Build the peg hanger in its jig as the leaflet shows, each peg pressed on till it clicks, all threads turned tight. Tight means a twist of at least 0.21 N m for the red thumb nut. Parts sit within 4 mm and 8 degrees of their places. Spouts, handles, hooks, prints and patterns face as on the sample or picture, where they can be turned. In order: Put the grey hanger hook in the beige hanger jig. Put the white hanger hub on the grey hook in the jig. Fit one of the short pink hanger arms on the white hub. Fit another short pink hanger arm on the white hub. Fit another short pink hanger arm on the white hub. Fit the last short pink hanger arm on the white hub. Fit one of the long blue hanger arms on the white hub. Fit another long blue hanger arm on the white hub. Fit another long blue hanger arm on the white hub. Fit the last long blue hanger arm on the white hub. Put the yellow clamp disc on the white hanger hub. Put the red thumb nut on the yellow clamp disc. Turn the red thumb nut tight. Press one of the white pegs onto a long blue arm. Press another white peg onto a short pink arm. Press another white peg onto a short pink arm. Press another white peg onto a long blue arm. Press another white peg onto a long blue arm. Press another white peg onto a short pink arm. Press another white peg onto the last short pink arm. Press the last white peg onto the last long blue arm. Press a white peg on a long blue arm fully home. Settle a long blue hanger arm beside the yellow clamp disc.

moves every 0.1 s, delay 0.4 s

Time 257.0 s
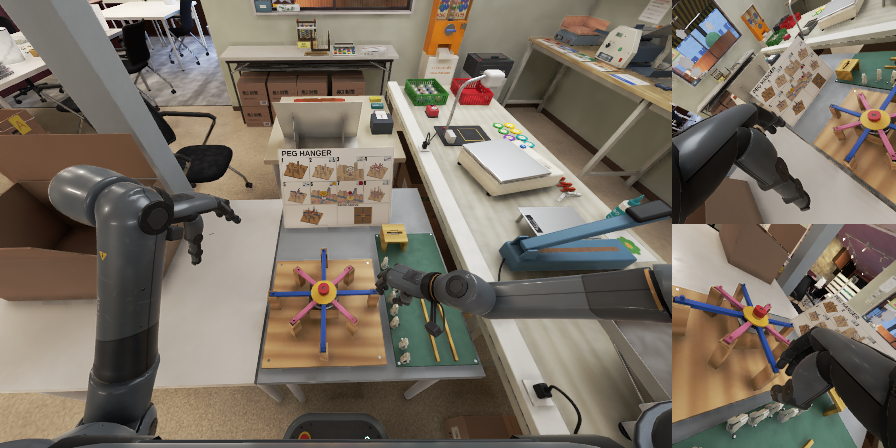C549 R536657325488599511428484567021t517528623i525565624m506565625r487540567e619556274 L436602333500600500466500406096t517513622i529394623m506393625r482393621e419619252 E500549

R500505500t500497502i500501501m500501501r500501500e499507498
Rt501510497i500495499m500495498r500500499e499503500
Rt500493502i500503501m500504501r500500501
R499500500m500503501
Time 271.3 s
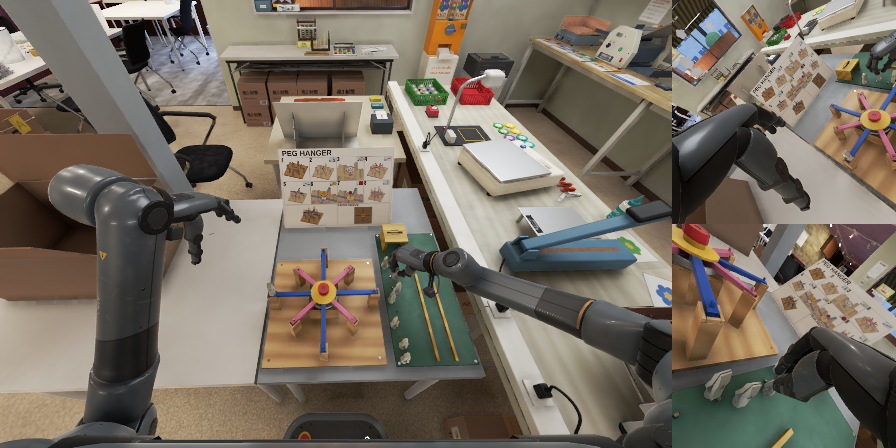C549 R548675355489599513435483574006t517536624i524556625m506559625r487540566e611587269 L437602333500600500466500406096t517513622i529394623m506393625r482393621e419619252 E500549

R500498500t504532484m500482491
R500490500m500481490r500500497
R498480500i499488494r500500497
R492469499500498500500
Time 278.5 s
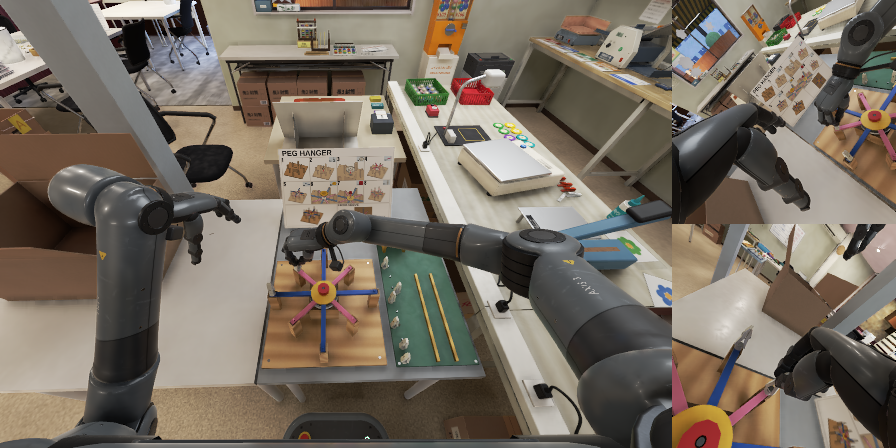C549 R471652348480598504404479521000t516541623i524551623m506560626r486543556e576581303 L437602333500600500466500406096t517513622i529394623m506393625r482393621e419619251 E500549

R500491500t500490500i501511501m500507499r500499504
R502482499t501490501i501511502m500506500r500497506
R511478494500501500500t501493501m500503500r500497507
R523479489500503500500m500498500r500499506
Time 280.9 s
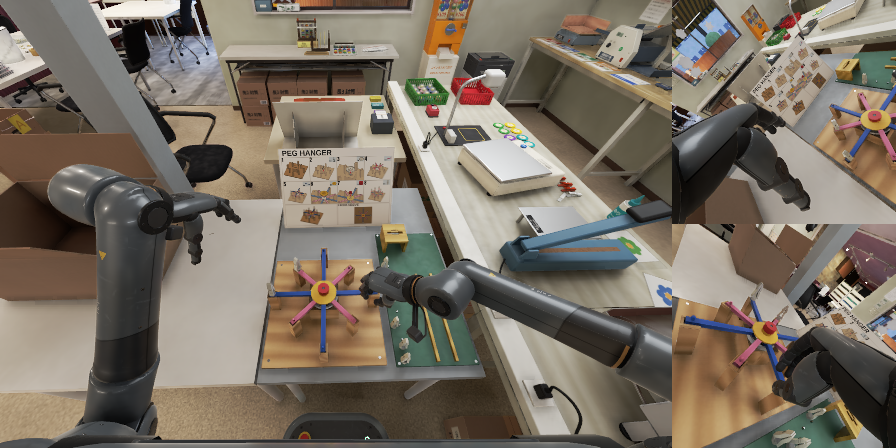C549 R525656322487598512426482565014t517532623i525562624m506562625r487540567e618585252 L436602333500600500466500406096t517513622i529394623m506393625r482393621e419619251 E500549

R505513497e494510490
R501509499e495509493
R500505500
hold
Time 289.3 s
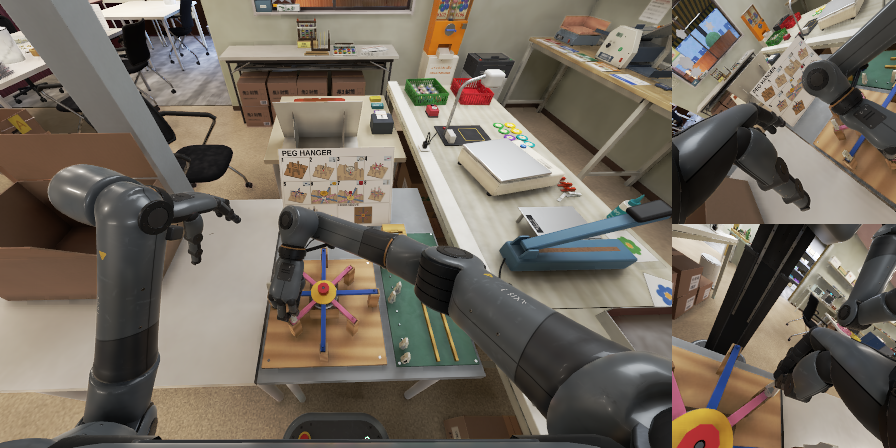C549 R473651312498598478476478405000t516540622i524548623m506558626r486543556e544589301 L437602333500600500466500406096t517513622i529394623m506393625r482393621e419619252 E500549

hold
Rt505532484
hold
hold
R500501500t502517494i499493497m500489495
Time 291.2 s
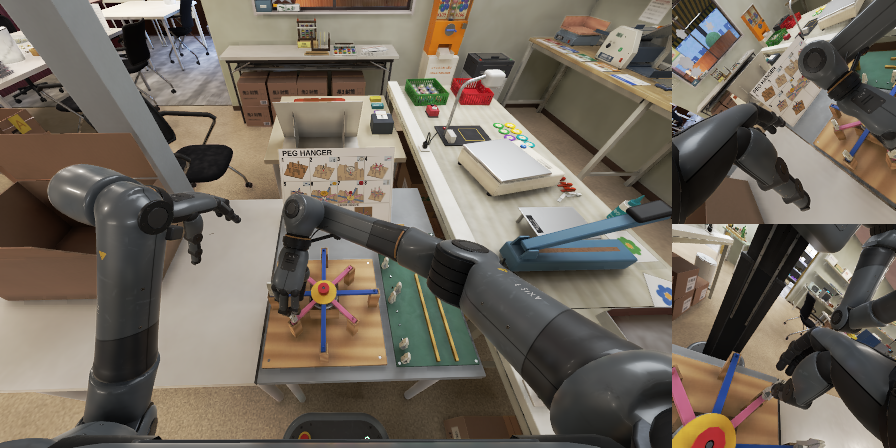C549 R477643316497598479472479406021t516528624i525564624m506567625r487542563e551587303 L437602333500600500466500406096t517513622i529394623m506393625r482393621e420619252 E500549

R533510524501542500500t502520494i499491498m500491497r500501498
R532511524501542500500t500505499i500498500m500497499r500501500e542510465
R532511524501542500500t502516494i499492497m500491497r500500498
R532512524501542500500t499490503i500504501m500503502r500500501
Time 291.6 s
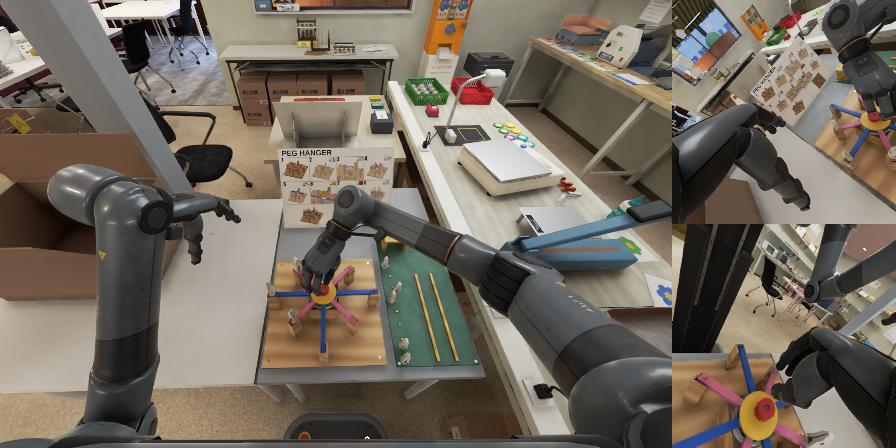C549 R490644326489598482435479427021t516528624i525565624m506566625r487540566e575591297 L436602333500600500466500406096t517513622i529394623m506393625r482393621e419619251 E500549

R533512524501542499500
R532512524501542499500
R531512524501542499500r500500501
R529512523501540499500e515493486
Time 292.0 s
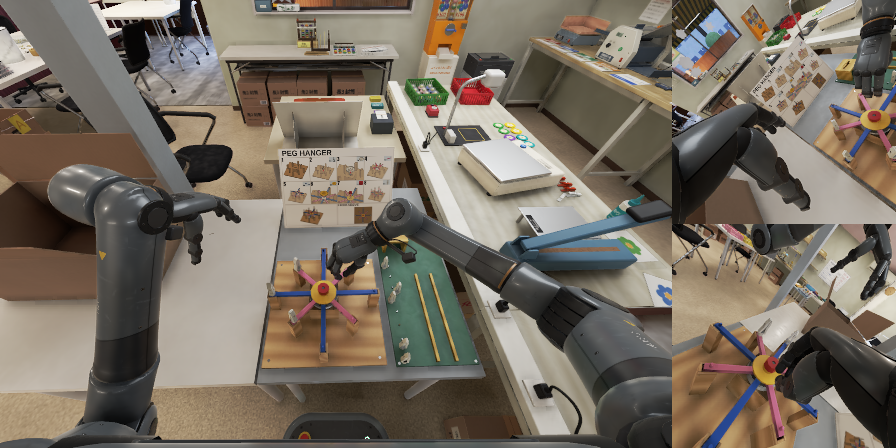C549 R504648337482598493404481479002t517540621i525559624m506559623r487541566e594595283 L437602333500600500466500406096t517513622i529394623m506393625r482393621e419619251 E500549

R527512522500538499500e505506485
R523512521500534500500e491525479
R521511521501530499500e469550466
R523513520501527498500e450559460
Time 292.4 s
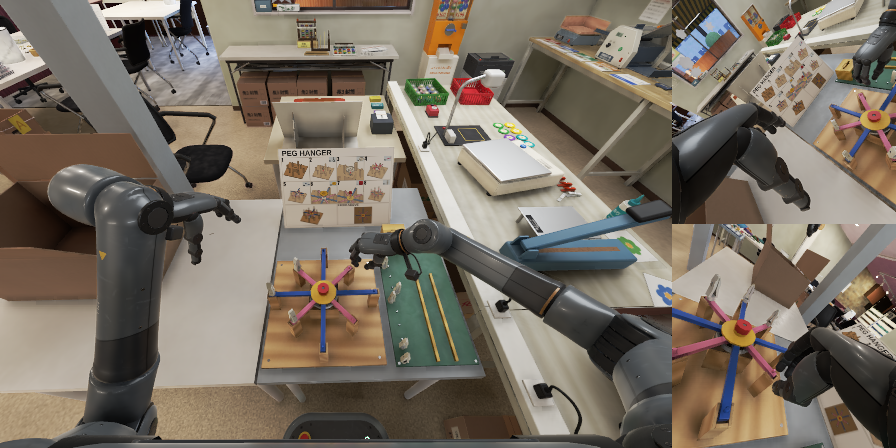C549 R520654349484598507413482546014t517532623i525562624m506562625r487541566e605592272 L437602333500600500466500406096t517513622i529394623m506393625r482393621e419619252 E500549

R527518517499521498500e452545470
R523519514499513499500e464526486
R513518510500506499500e474516494
R505517505500502499500e480511496
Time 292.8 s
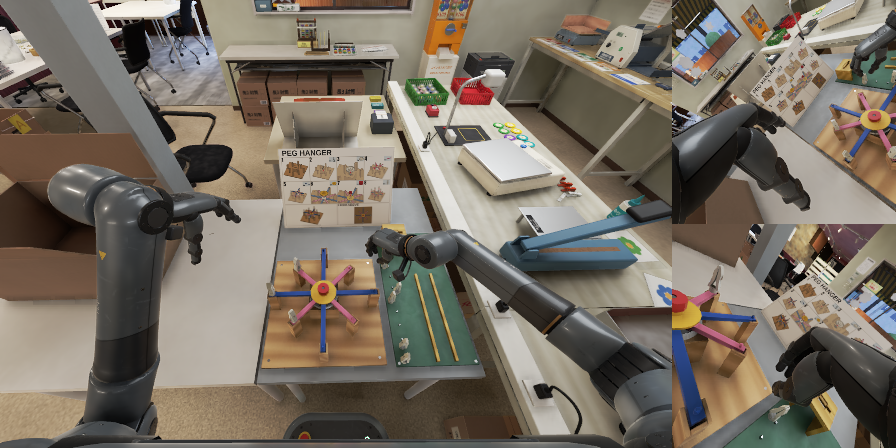C549 R529658357488598514442482579014t517531623i525562624m506562625r487540567e601602263 L436602333500600500466500406096t517513622i529394623m506393625r482393621e419619251 E500549

R501512502e485507497
R499507500e490505498
R499503499e495503499
hold
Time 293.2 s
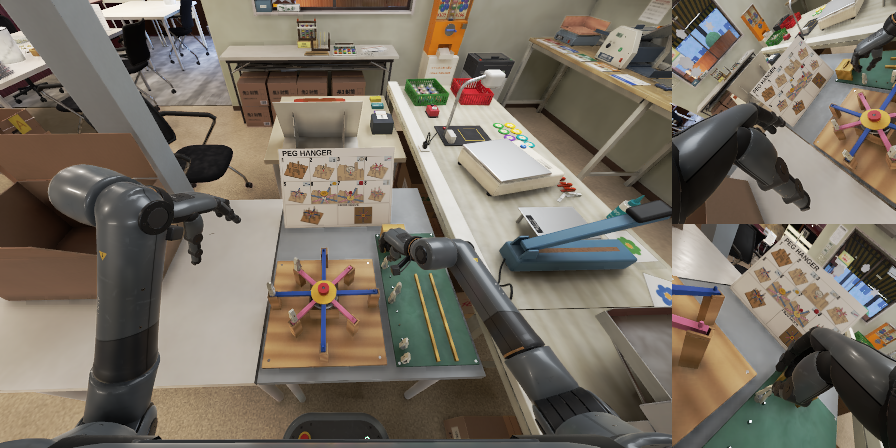C549 R540666365493599516465483592014t517531623i525562624m506562625r487540567e586616254 L437602333500600500466500406096t517513622i529394623m506393625r482393621e419619251 E500549

hold
hold
hold
hold
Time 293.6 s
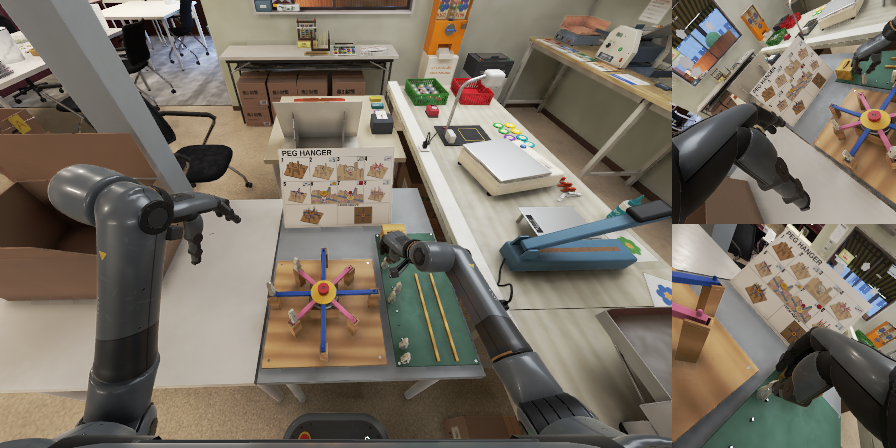C549 R540669365494599516465483592014t517531623i525562624m506562625r487540567e581618253 L437602333500600500466500406096t517513622i529394623m506393625r482393621e419619252 E500549

hold
R499502501499499500500
R499505502499498500500
R499509501500498500500
R500511500
R500510499
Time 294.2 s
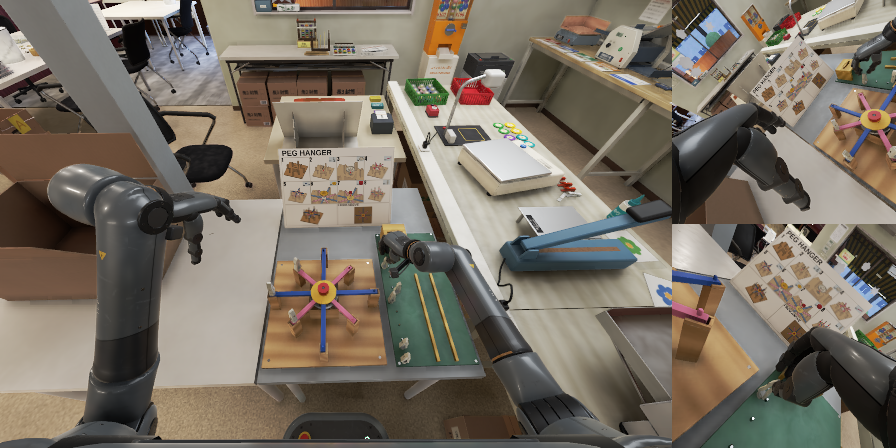C549 R540669365494599516465483592014t517531623i525562624m506562625r487540567e581618253 L437602333500600500466500406096t517513622i529394623m506393625r482393621e419619252 E500549

R500508500t500503500i500498500m500497500
R499505500t500505500i500496500m500495500
R499502500m500495500
R500501500t500505500i500496500m500494500
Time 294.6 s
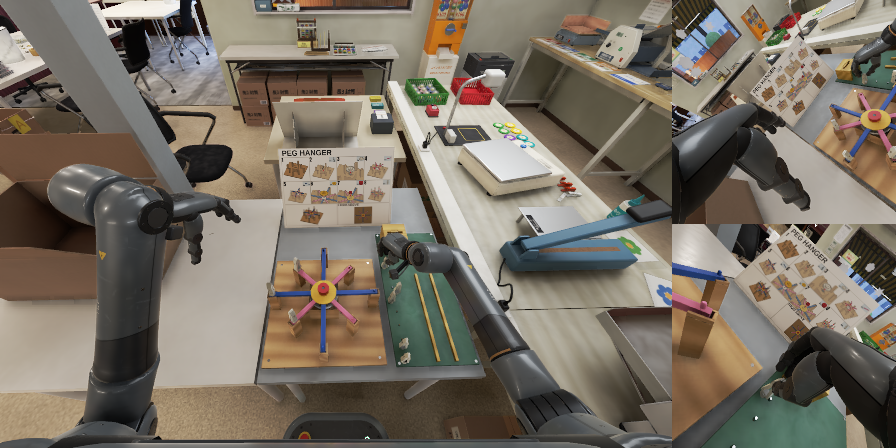C549 R539672365494599515463484592014t517531623i525562624m506562625r487540567e581618254 L437602333500600500466500406096t517513622i529394623m506393625r482393621e419619251 E500549

Rt500499500i500496500m500500499
Ri500496500m500500499
Ri500495500
Ri500495500
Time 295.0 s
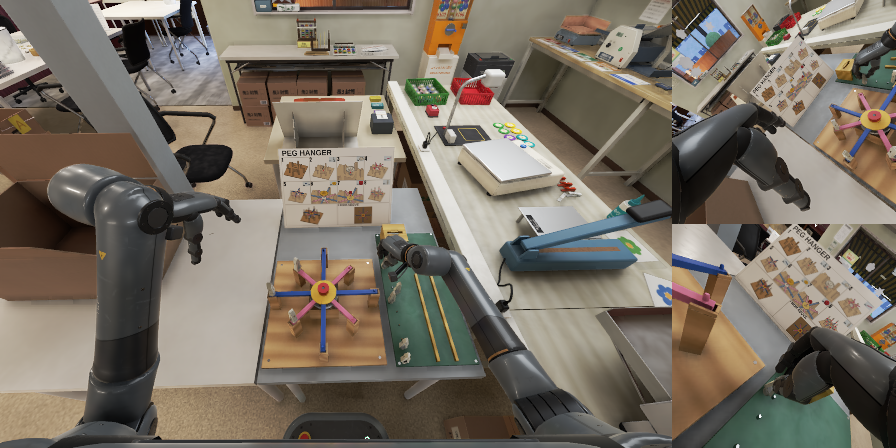C549 R539675365494599515463484592008t517534624i525559624m506559625r487540567e580618255 L437602333500600500466500406096t517513622i529394623m506393625r482393621e419619252 E500549

Rt502519494i499493497m500492496r500500499
R500498500t505535484i499486493m500484492r500500497
R499490500t506539479i499484491m500481490
R496481500m500479489r500500497
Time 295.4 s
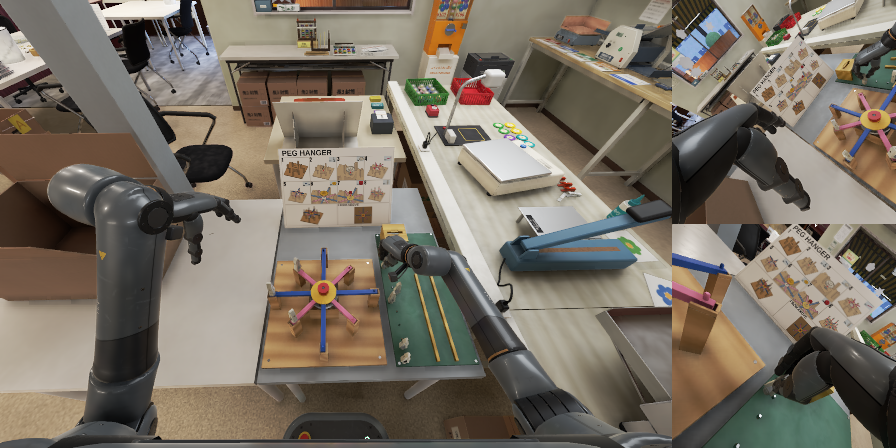C549 R539675365494599515463484592007t517533624i524555625m506559625r487540567e580618255 L437602333500600500466500406096t517513622i529394623m506393625r482393621e419619252 E500549

R487473500500499500500t505536479i499484491m500478487r500500497e493502500
R475468500500498500500t506537479m500477487r500500497e484505502
R461465501500496501500t506537478i499483491m500476486r500500497e481504508
R451465502500494501500t506539477m500475486r500500497
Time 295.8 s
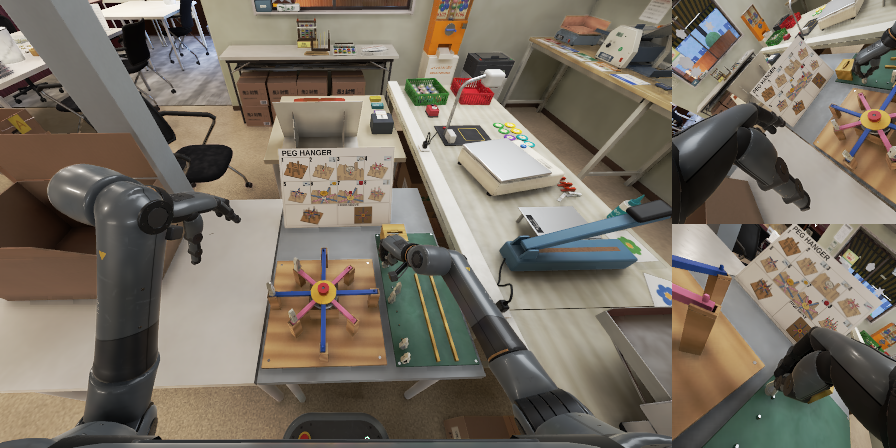C549 R539673366494599515463484592000t517539622i524550623m506558624r487541564e580618254 L437602333500600500466500406096t517513622i529394623m506393625r482393621e419619252 E500549

R444467502500492501500t507539476m500475485
R442470501500492501500t507540476i499482490m500474485r500501497e481497522
R444474501500493501500e484495524
R448479501500494501500e483494523
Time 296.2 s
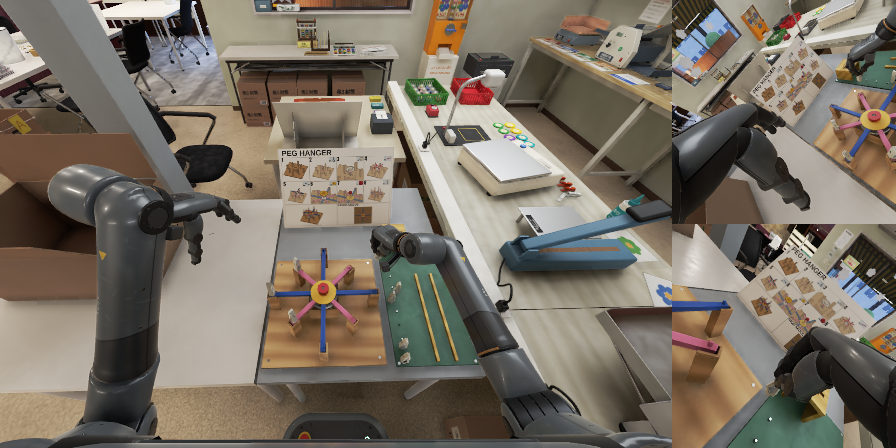C549 R529661366493599515461483590000t517540622i524549623m506558625r487541561e575619255 L437602333500600500466500406096t517513622i529394623m506393625r482393621e419619252 E500549

R455486501500496501500m500473484r500501499
R465492501501497501500
R477502500
R488508500
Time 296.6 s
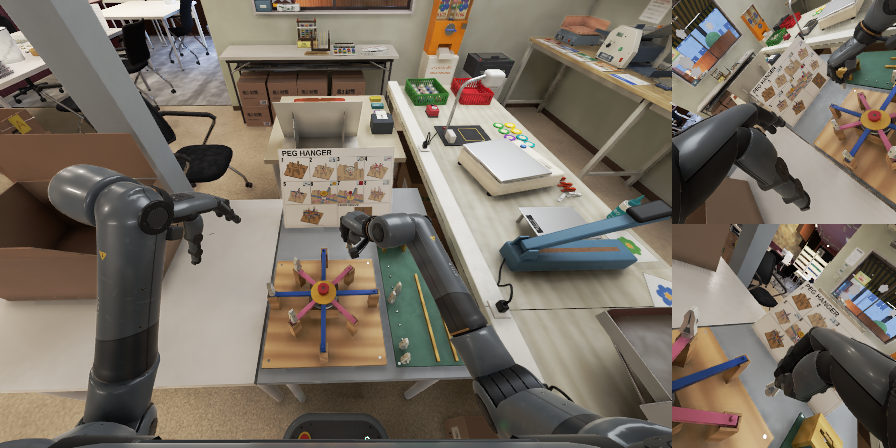C549 R505648366490598514451482586000t517540622i524550623m506559625r487541558e567618265 L437602333500600500466500406096t517513622i529394623m506393625r482393621e419619251 E500549

R495509500
R498507500
hold
hold
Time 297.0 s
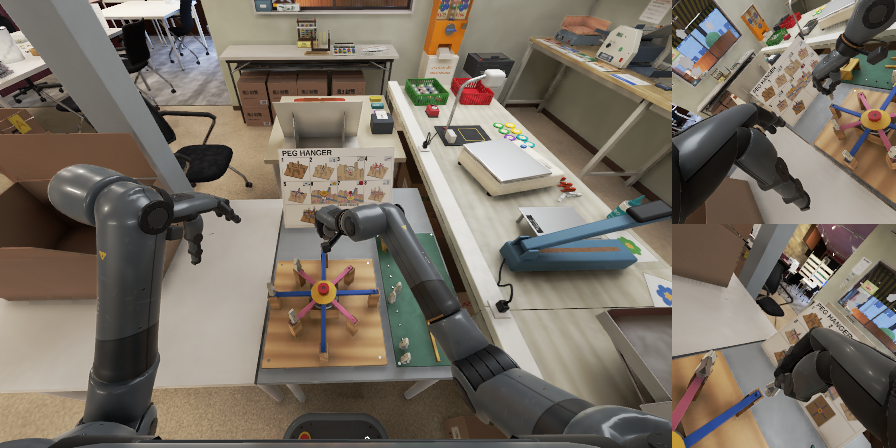C549 R490644367488598514447482583000t517540622i524550623m506559625r487542557e560617270 L437602333500600500466500406096t517513622i529394623m506393625r482393621e420619251 E500549

hold
hold
R501500500
hold
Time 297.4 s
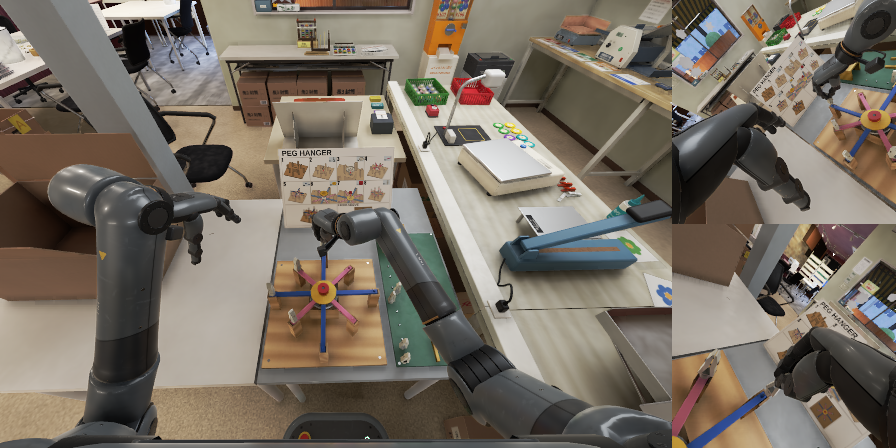C549 R488647367488598514447481583000t517540622i524550623m506559625r486542557e559617270 L437602333500600500466500406096t517513622i529394623m506393625r482393621e419619251 E500549

Ri499483491m500472483r500501500
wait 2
R500503498500502501500
R500506497501503502500
R500507497501502502500
R501506499
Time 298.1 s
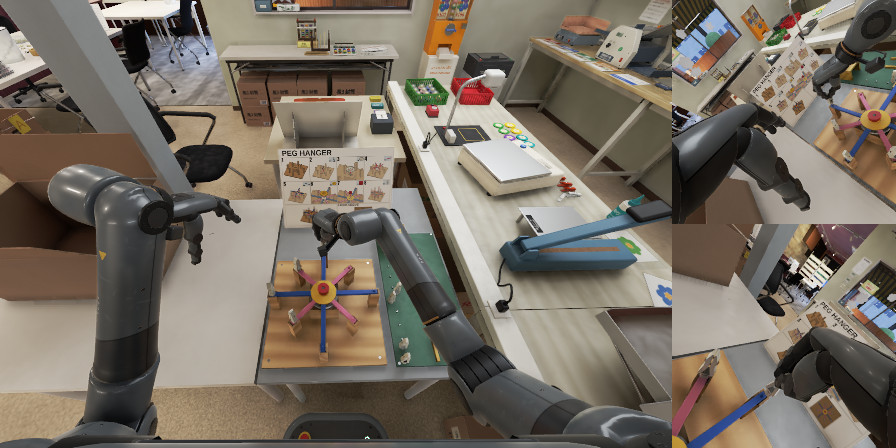C549 R488647367488598514447481583000t517540622i524550623m506559625r486543557e559617270 L437602333500600500466500406096t517513622i529394623m506393625r482393621e419619251 E500549

R501504501
R500502502
R498501501
R498500498t506539476m500472481
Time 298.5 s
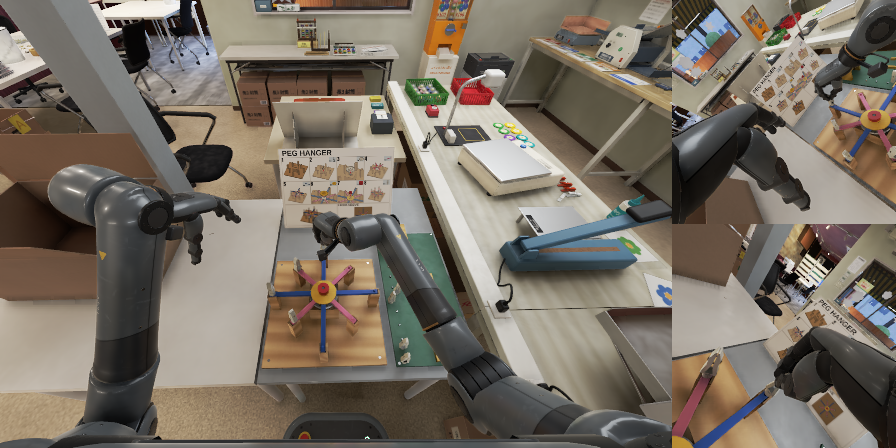C549 R488650366486598516450479584000t517540622i524550623m506559625r486543557e559618267 L437602333500600500466500406096t517513622i529394623m506393625r482393621e419619252 E500549

R500500497
R502501497
R503501499
R503501501
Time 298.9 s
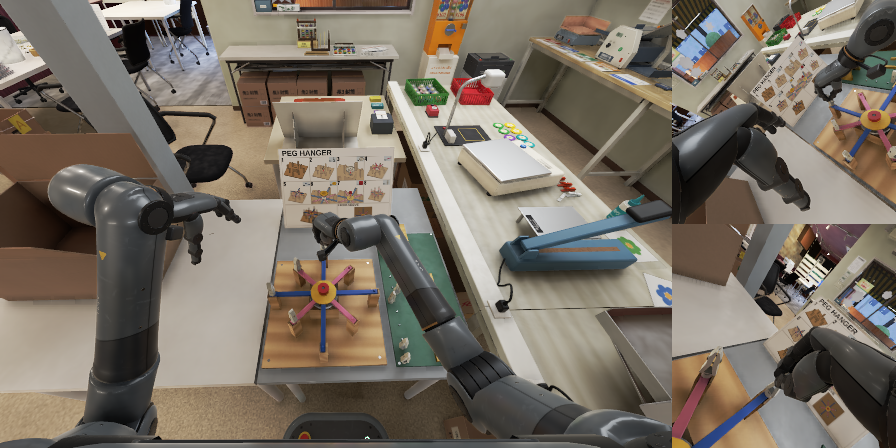C549 R488650367486598516450479584000t517540622i524550623m506559625r486543557e559618268 L437602333500600500466500406096t517513622i529394623m506393625r482393621e419619252 E500549

R501501503
R499502503
R499505501
R500508499
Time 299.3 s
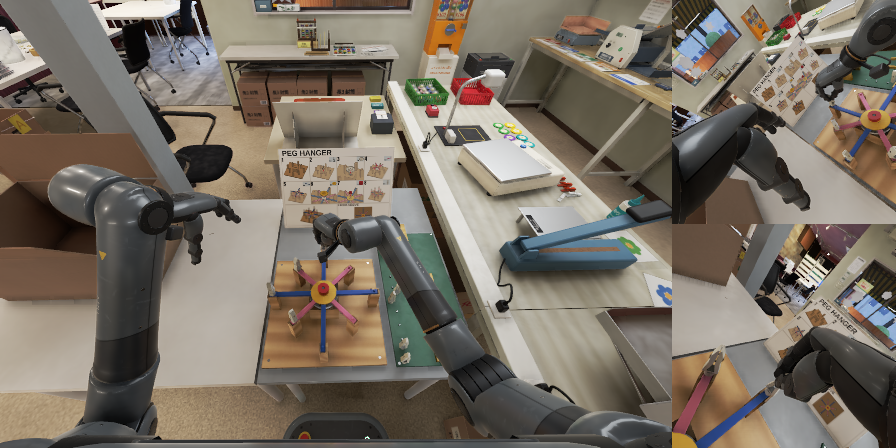C549 R489650366486598516450479584000t517540622i524550623m506558625r486543557e559618267 L437602333500600500466500406096t517513622i529394623m506393625r482393621e419619252 E500549

R500508498
hold
hold
hold
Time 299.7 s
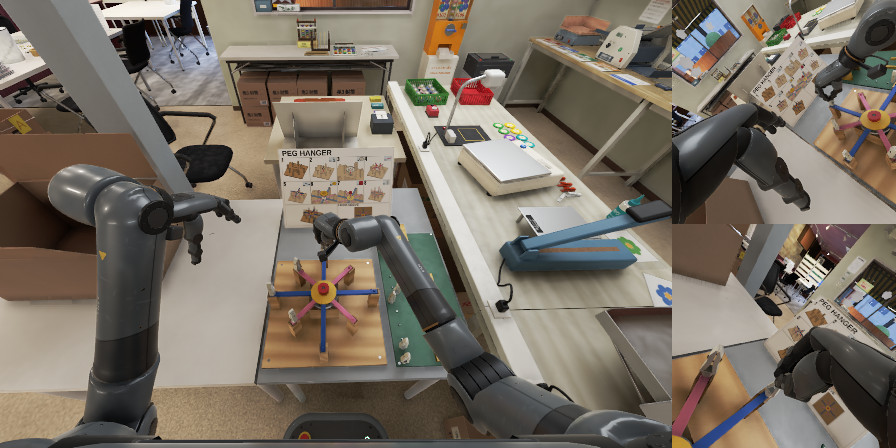C549 R488651367486598516450479584000t517540622i524550623m506558625r486543557e559618267 L437602333500600500466500406096t517513622i529394623m506393625r482393621e419619252 E500549

Ri499484492m500471481
hold
hold
R501516499
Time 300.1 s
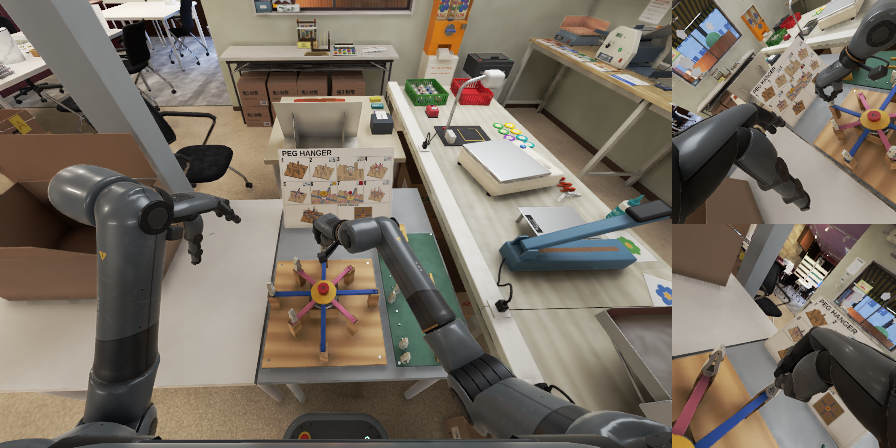C549 R488651366486598517450478584000t517540622i524550623m506558625r486543557e559618267 L437602333500600500466500406096t517513622i529394623m506393625r482393621e419619252 E500549

R502523499
R503522498t507541474i499481489m500476486
R503517500
R502512500e503500501
R501507501
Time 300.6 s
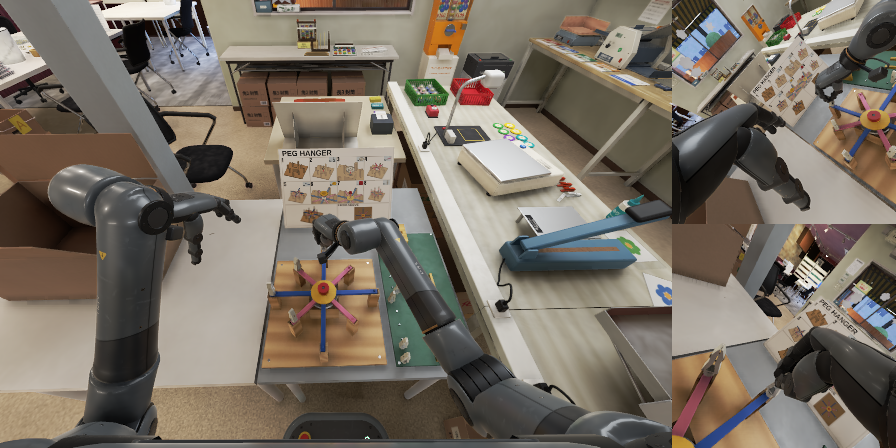C549 R488652367485597517450478584000t517540622i524550623m506558625r486543557e559619267 L437602334500600500466500406096t517513622i529394623m506393625r482393621e419619252 E500549

R501501501
R500497501
R500497501
R500497500
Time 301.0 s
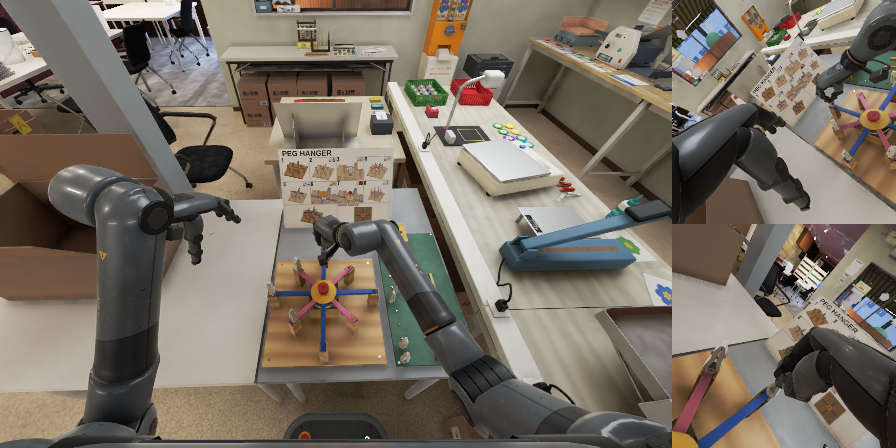C549 R488652366486597517450478584000t516541622i524549623m506560625r486543557e559619267 L437602334500600500466500406096t517513622i529394623m506393625r482393621e419619252 E500549

hold
hold
hold
Rt506532483i499486493m500480490
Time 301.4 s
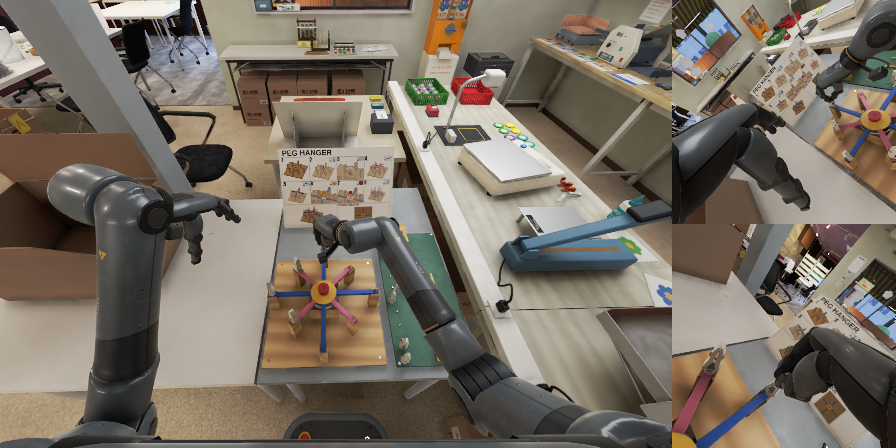C549 R488652366486598516450480584000t516541622i524549623m506560625r486543557e559618267 L437602333500600500466500406096t517513622i529394623m506393625r482393621e419619251 E500549

R500501501t502512496i500495498m500493497
Rt500499500i500501500m500501500
Rt500499500i500501500
Rt500499500i500502500m500501500
R500498499t500499499i500502499m500502499
R500491499t500494499i501508500m500505499r500499501
